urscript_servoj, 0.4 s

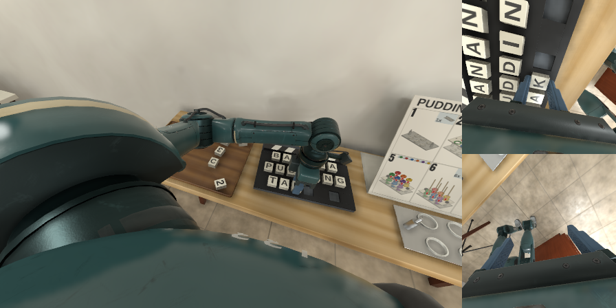R joints 89 78 -66 132 -74 106 -124, 307 -300 246, 0 1 -100, 0 -100 -1, 110. L joints 56 31 -66 99 61 -99 -2, 449 128 33, 0 2 -100, -88 -48 -1, 33. Torso joints 432. Base. Head 45 47. Camera 86 56 509, 48 48 -74, 70 -71 0
servoj([1.5518, 1.3642, -1.1595, 2.3072, -1.2995, 1.8550, -2.1588]) # right
rq_move(0) # right
servoj([0.9714, 0.5361, -1.1552, 1.7195, 1.0643, -1.7335, -0.0296]) # left
rq_move(178) # left
set_torso([0.432])
set_base([0.000, 0.000, 0.0000])
set_head([0.7822, 0.8257])

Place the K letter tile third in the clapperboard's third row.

servoj([0.9812, 0.5394, -1.1715, 1.7169, 1.0725, -1.7221, -0.0256]) # left
rq_move(143) # left
set_base([0.000, 0.000, 0.0001])
